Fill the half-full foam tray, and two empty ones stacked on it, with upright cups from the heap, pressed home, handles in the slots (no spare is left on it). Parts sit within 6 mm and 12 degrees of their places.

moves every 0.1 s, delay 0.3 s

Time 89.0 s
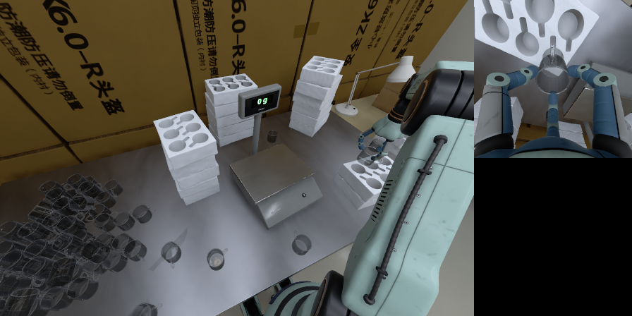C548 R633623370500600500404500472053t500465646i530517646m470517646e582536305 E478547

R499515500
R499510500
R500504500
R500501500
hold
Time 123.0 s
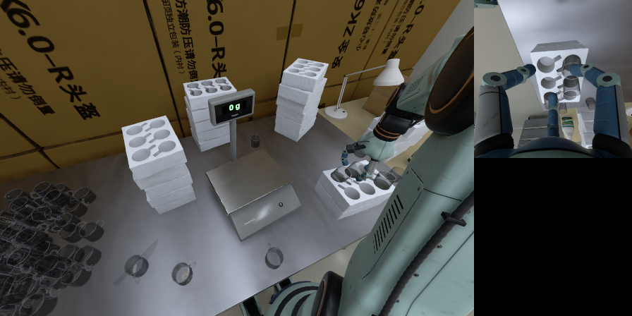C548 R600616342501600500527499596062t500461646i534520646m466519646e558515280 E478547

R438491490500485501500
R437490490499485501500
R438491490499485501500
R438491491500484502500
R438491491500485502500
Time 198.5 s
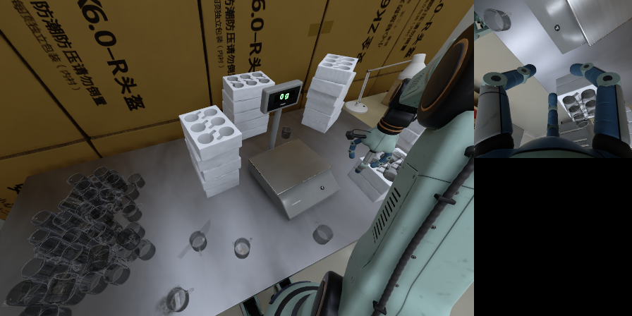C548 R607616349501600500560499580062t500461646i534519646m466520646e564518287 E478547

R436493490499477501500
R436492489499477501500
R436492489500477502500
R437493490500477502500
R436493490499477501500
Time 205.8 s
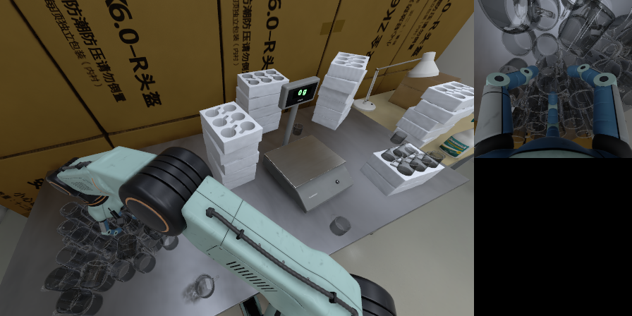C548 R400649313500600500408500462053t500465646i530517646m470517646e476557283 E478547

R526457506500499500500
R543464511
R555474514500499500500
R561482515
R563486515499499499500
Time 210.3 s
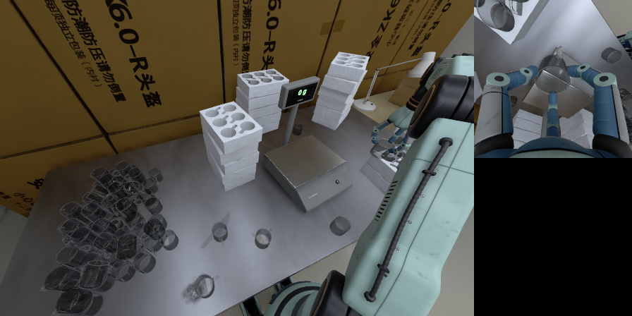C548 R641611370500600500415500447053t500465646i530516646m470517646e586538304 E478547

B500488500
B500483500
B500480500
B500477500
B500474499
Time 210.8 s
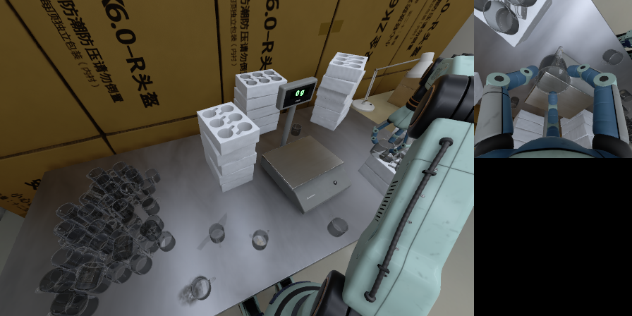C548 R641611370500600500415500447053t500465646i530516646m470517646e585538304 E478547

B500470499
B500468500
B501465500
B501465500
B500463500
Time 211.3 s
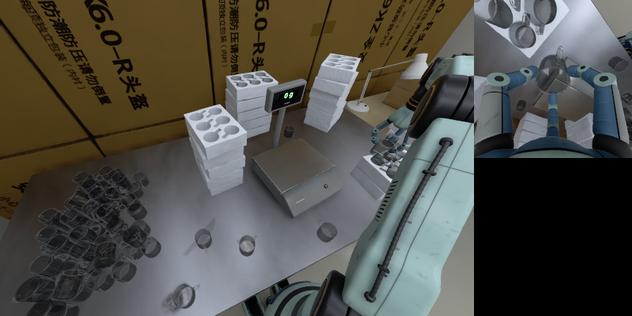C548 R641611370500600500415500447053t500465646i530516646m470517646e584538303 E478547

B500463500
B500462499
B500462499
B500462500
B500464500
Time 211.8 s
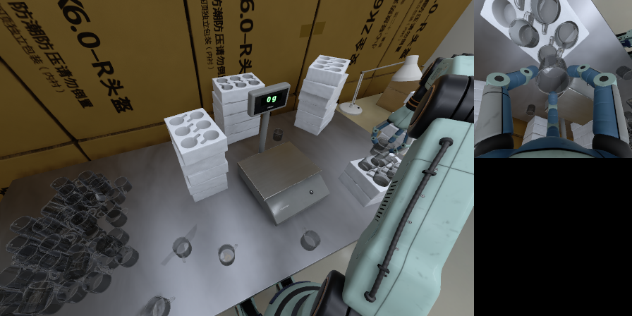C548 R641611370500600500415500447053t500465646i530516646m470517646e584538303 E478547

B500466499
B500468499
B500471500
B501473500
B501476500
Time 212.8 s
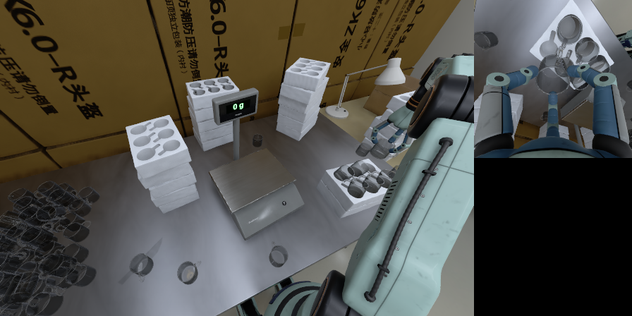C548 R641611370500600500415500447053t500465646i530516646m470517646e585538303 E478547

hold
hold
R498508500
R499519500
R500527500500499500500
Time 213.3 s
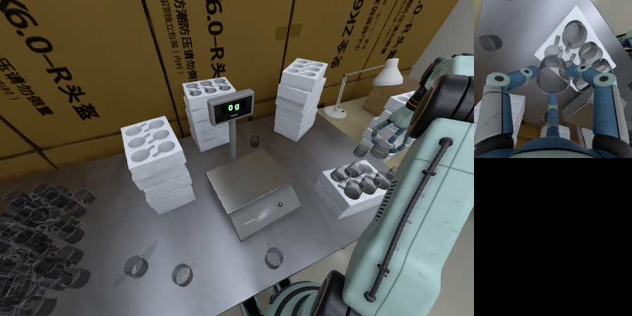C548 R641611370500600500415500447053t500465646i530516646m470517646e586538304 E478547

R499531500
R499530500500499500500
R500529500
R500525499
R500520500
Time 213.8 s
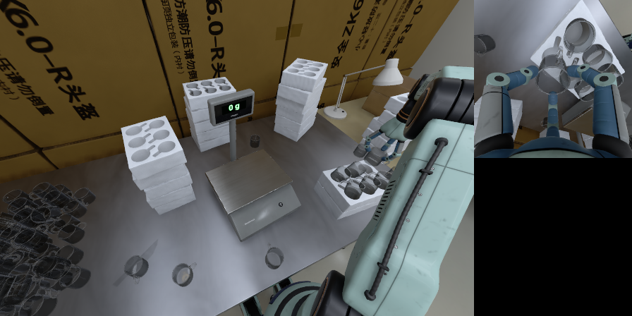C548 R641624370500600500416500447053t500465646i530516646m470517646e586539306 E478547

R500514500
R500509500
hold
hold
R500500500
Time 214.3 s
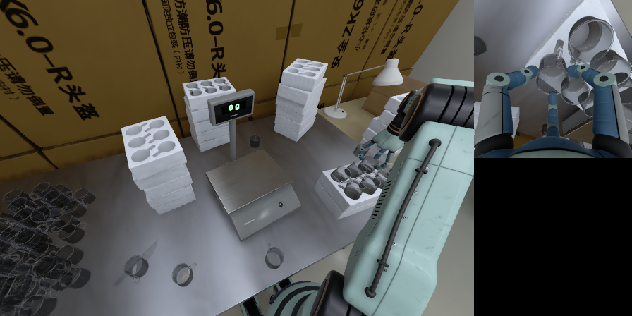C548 R641635370500600500416500446053t500465646i530516646m470517646e588543308 E478547

hold
Rt500507498i492495498m509495498
Rt500503499i497498499m503498499
Rt500499500i501501500m499501500
Rt500497500i503502500m497502500
Rt500497500
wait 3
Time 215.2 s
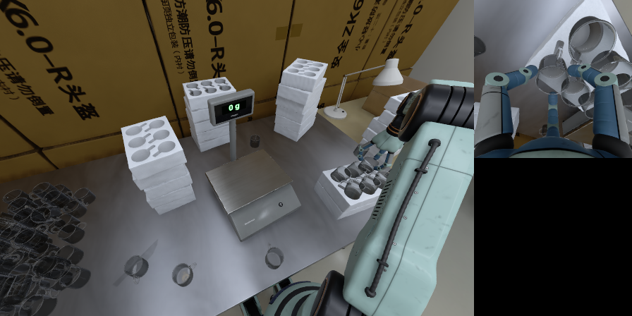C548 R641636370500600500416500446057t500464646i531517646m468518647e588543308 E478547

R500499500
R500498500
R500496500
R500489500
R498481501501501501500
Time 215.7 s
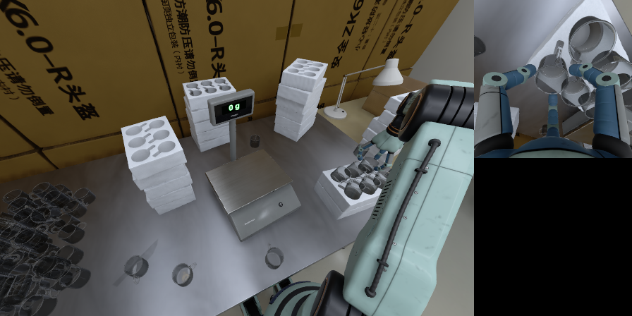C548 R641636370500600500416500446060t500461646i533518646m466519647e588543308 E478547

R489478508505505504500
R478479516509511508500i501501500
R466483524511517512500t500499500
R459486530514521517500
R454488533515523521500
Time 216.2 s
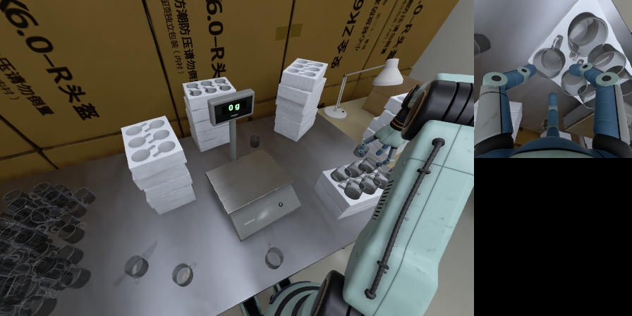C548 R639628371498600503414500449060t500461646i533518646m466519647e586540306 E478547

R451488534515524524500
R450489534514524528500
R451488533513524531500
R454489530511522532500
R456490526510520534500
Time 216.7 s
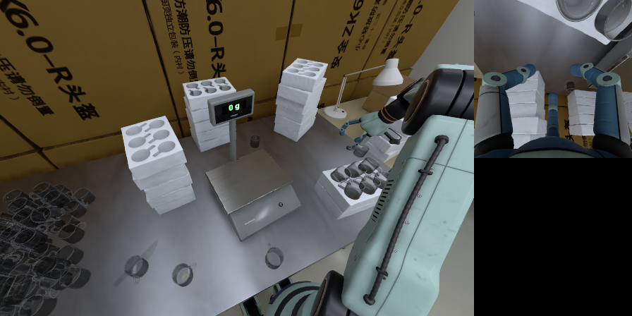C548 R615620388473591533404478482062t500461646i534519646m466519647e581535304 E478547

R459490522509518536500
R462490519508516537500
R466491515507513539500
R470491510506510540500
R474491505505507540500
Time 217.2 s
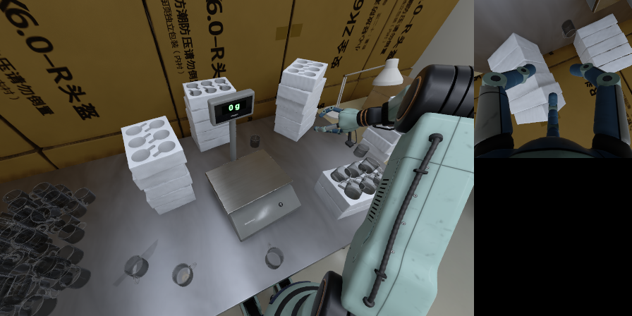C548 R590613404447557563432427508062t500460646i534519646m466519647e578535305 E478547

R478491500505504540500
R482491495505501540500
R486492491505498539500
R490493488505496535500
R493496488505495529500
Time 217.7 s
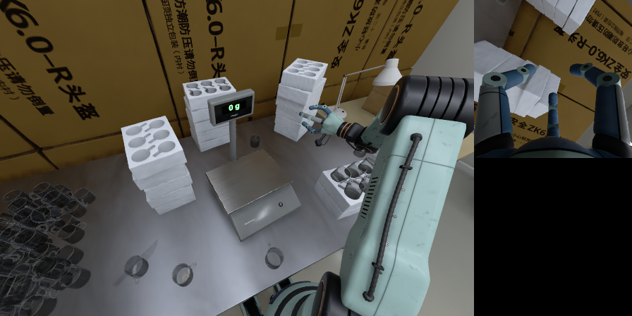C548 R574606409436505577500400507062t500460646i534519646m466519647e578541312 E478547

R497509492503497518500
R499522497
R500525499
R500522500
R500518500
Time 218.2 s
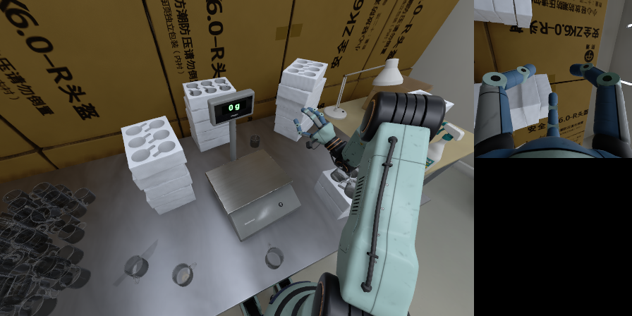C548 R569603404441466573552415502062t500460646i534519646m466519647e579552320 E478547

R500515500
R500513499
R499511500
R499507500
R500504500
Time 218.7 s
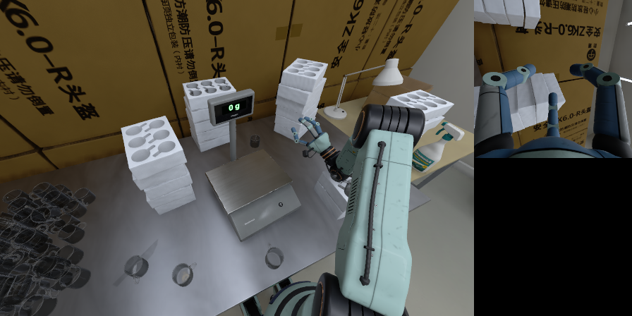C548 R569614404441464572553415502062t500460646i534519646m466519647e581561324 E478547

R500502500
hold
hold
R500501500
hold
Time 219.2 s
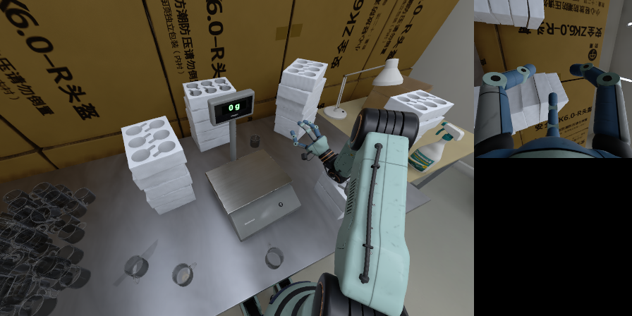C548 R569617404441464572553415502062t500460646i534519646m466519647e582564325 E478547

R500501500
R500501500
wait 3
R500501500
hold
R500501500
hold
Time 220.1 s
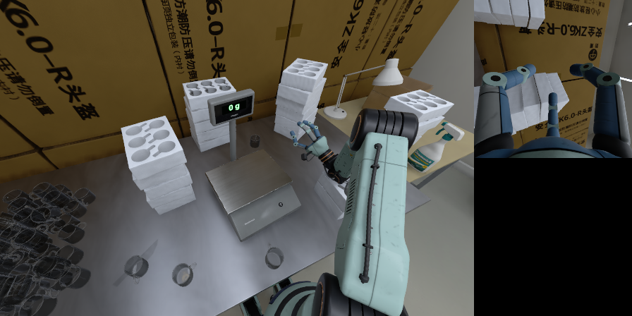C548 R569618404441464572553415502062t500460646i534519646m466519647e582564326 E478547

hold
R500502500
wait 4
R500487500
R501473501
R507463503
R515466505
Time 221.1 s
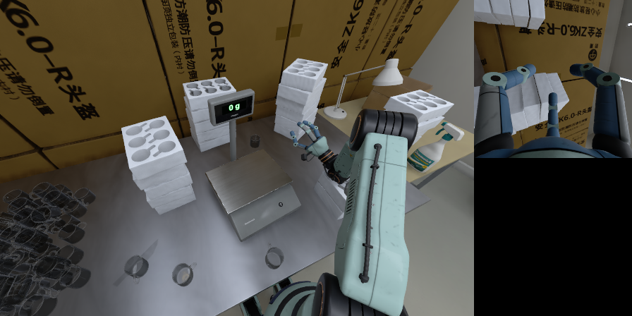C548 R569618404441464572553415502062t500460646i534519646m466519647e582565326 E478547

R528476509
R537489512
R534500511
R523509507
R511515504
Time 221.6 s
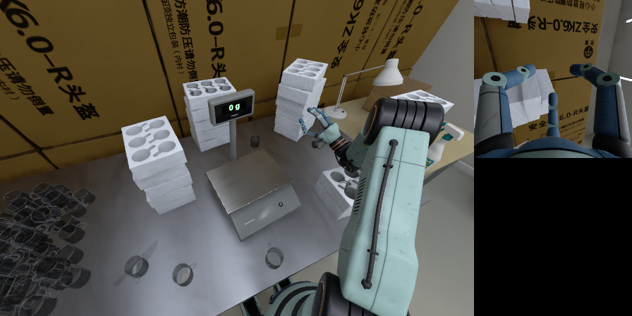C548 R578602407441465572553415502062t500460646i534519646m466519647e583555320 E478547

R503518501
R500521500
R500521500
R500517500
R500516500
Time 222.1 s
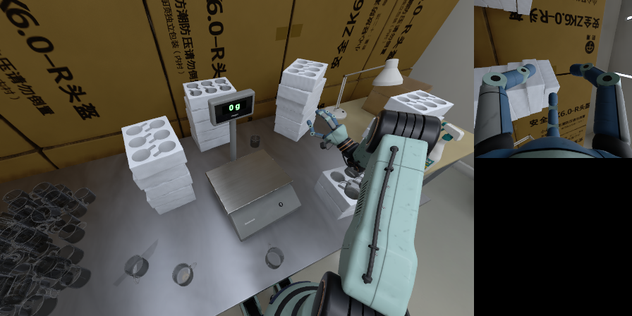C548 R587609410441464572553415502062t500460646i534519646m466519647e589563322 E478547

R500513500
R500510500
R499507500
R499504500
R499503500
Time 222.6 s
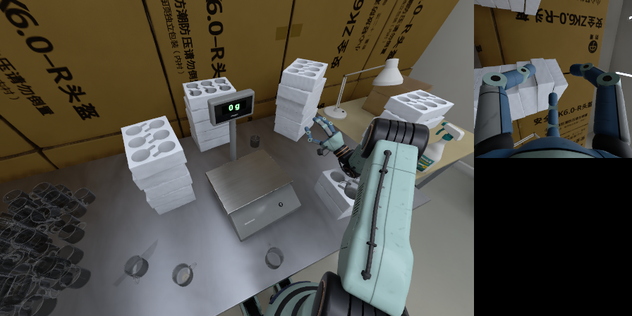C548 R587617409441464572553415502062t500460646i534519646m466519647e591570324 E478547

hold
hold
R500488500
R499473499
R496463490
R491464478
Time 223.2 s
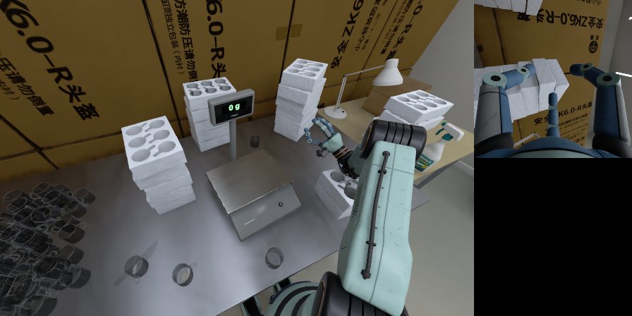C548 R587618409441464572553415502062t500460646i534519646m466519647e591571324 E478547

R483475460
R477488447
R479499451
R485508466
R493515484
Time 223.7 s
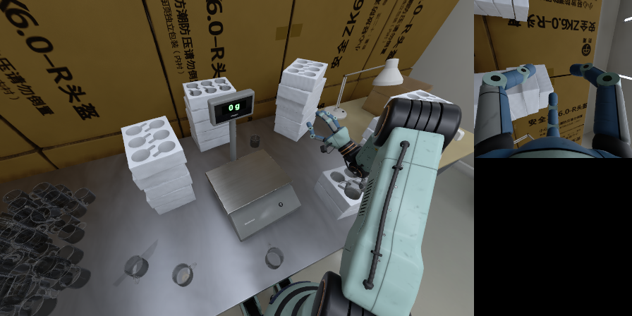C548 R581602396441465573553415502062t500460646i534519646m466519647e587554317 E478547

R498519495
R500521499
R500520500
R500518500
R500516500
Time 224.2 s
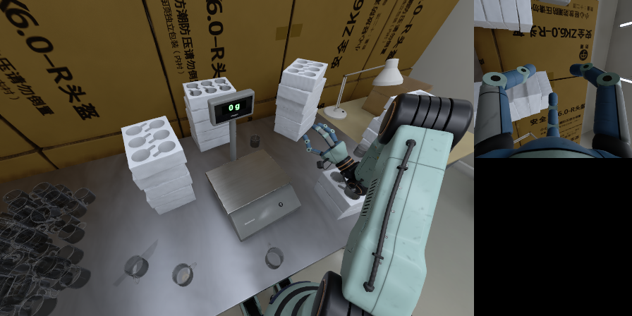C548 R576608384441465573553415502062t500460646i534519646m466519647e586551315 E478547

R500513500
R500510500
R499507500
R500504500
R500502500
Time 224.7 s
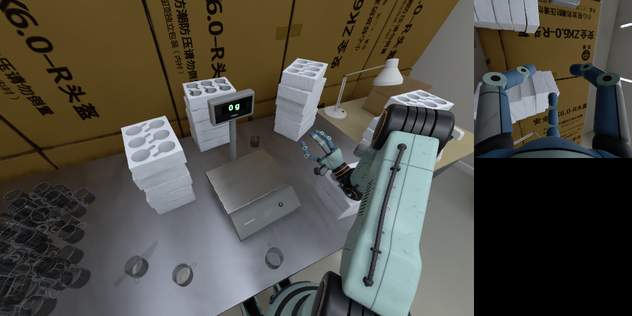C548 R576617384441464572553415502062t500460646i534519646m466519647e589558319 E478547

hold
hold
R500487501
R501472501
R507463502
R515466504
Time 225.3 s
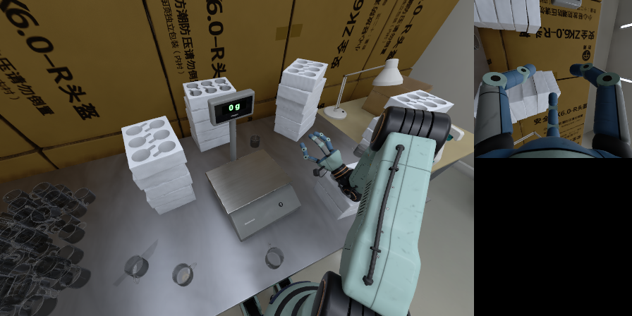C548 R576618384441464572553415502062t500460646i534519646m466519647e590560320 E478547

R528475509
R537489513
R534501511
R523509507
R511514504
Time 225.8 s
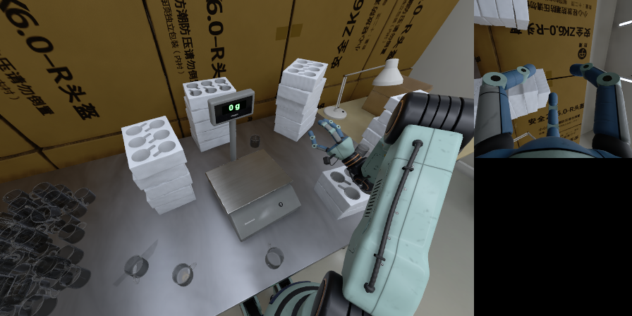C548 R582603386441465572553415502062t500460646i534519646m466519647e589549313 E478547

R503518501
R500520500
R500519500
R500517500
R499516500
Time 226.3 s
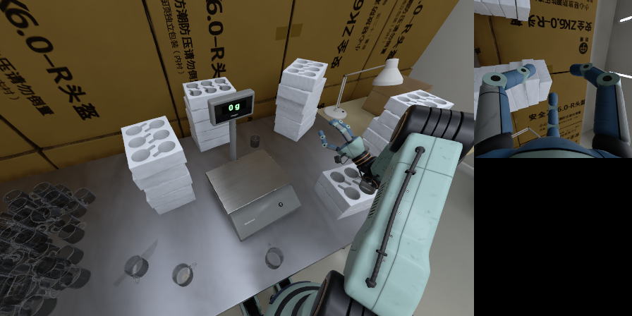C548 R593608390441464572553415502062t500460646i534519646m466519647e595557314 E478547

R499513500
R500510500
R500507500
R500504500
hold
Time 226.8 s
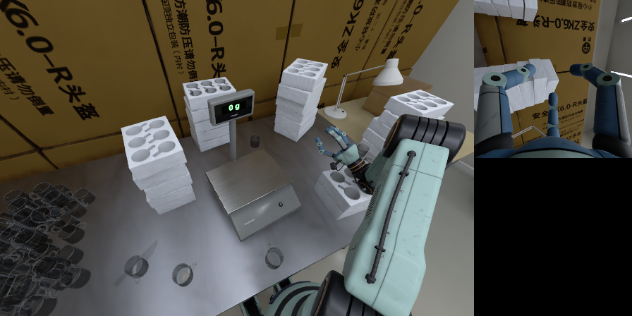C548 R593617390441464572553415502062t500460646i534519646m466519647e597564317 E478547

R500502500
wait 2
R500487500
R501473502
R504464510
R509465522
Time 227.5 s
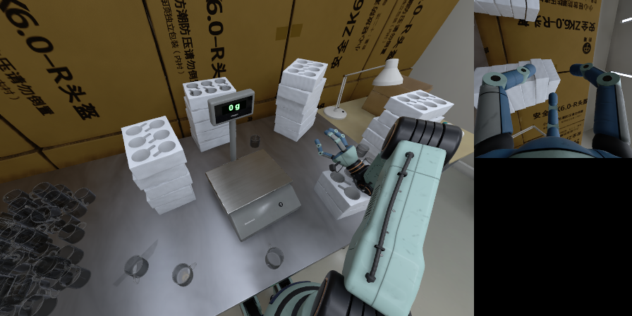C548 R593618390441464572553415502062t500460646i534519646m466519647e598565318 E478547

R518476541
R523490554
R521502548
R515509533
R508514516
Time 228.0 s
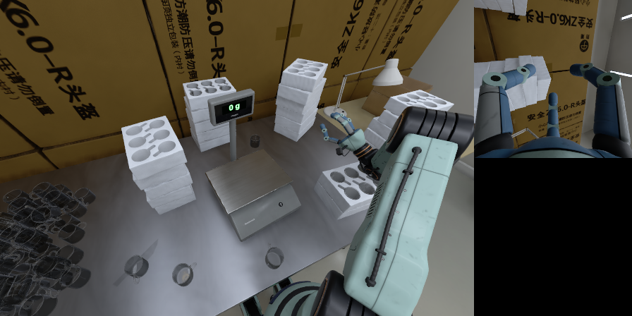C548 R597603400440465572553415502062t500460646i534519646m466519647e595559316 E478547

R502519505
R500523501
R501522501
R501518500
R500516499
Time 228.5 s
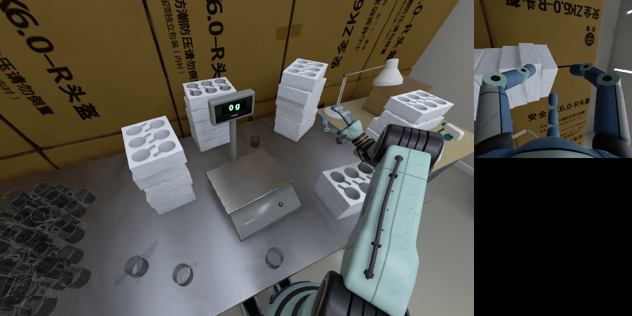C548 R604607415440464572553415502062t500460646i534519646m466519647e598573321 E478547

R500514499
R500511500
R500508500
R500504500
R500503500
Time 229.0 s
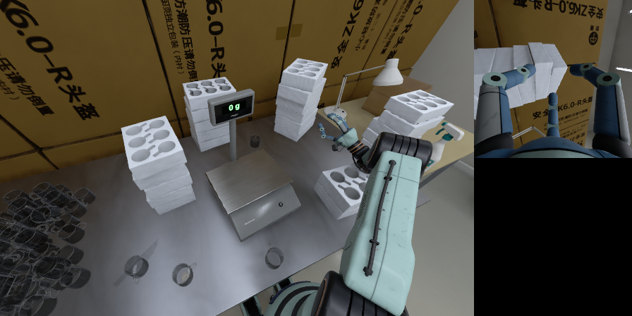C548 R604616415441464572553415502062t500460646i534519646m466519647e599580322 E478547

hold
hold
R500488501
R501473499
R503463492
R505465483
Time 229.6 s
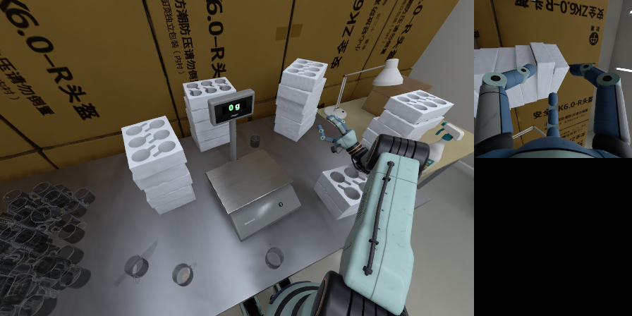C548 R604618415441464572553415501062t500460646i534519646m466519647e600581323 E478547

R510476470
R514488459
R513500462
R508508474
R504515487
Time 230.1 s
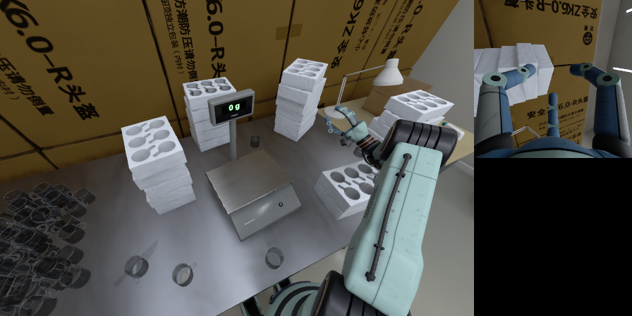C548 R606603408441465573553415502062t500460646i534519646m466519647e599566317 E478547

R501519496
R500520500
R500520500
R500518500
R500515500
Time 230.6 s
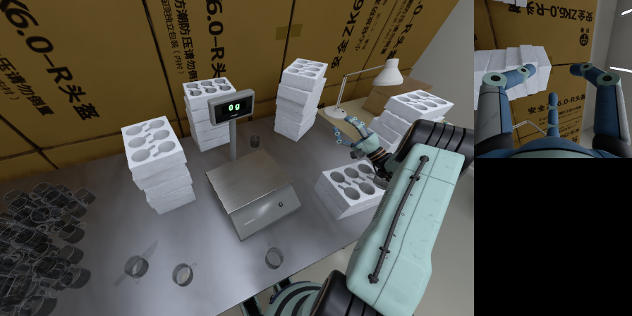C548 R610607395441465573553415502062t500460646i534519646m466519647e603565313 E478547

R500513500
R500510500
R500507500
R500505500
hold
